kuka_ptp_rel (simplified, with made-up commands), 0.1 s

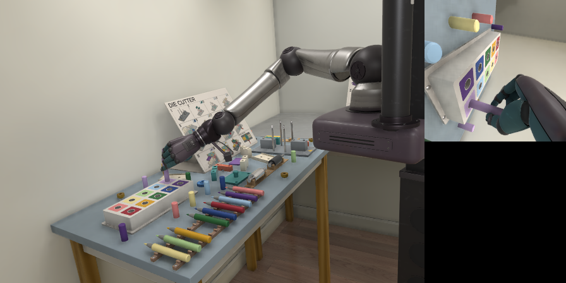R joints 17 85 62 98 -11 -14 -139, 559 377 94, 77 34 -54, -39 92 3, 4, tips 16 34 124, 16 60 125, 7 45 63, -10 43 56, -22 42 51. Torso joints 735. Base. Camera -356 853 420, 78 -58 -25, -61 -78 -11

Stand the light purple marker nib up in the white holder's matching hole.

PTP_REL {A1 0.10, A2 0.43, A3 -0.02, A4 -0.18, A5 -0.35, A6 0.07, A7 -0.08}
GRIP(0.0)
